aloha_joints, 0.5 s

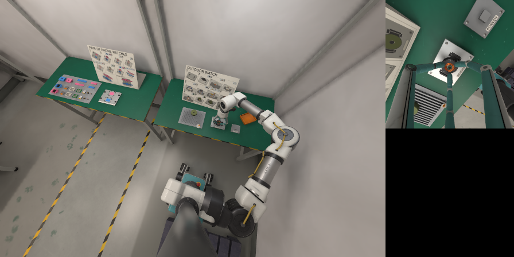R joints 107 20 -119 77 -74 68 45, 610 -31 789, 1 0 -100, -99 -11 -1, 31, tips 0 -22 199, 19 11 199, -19 11 198. Torso joints 265. Camera 128 15 1764, 34 13 -93, 35 -94 0
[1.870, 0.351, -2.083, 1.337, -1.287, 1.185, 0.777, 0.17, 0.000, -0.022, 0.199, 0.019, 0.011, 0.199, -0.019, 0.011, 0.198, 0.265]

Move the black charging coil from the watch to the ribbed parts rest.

[1.879, 0.355, -2.079, 1.343, -1.283, 1.193, 0.778, 0.09, 0.000, -0.017, 0.198, 0.012, 0.007, 0.197, -0.012, 0.007, 0.196, 0.265]
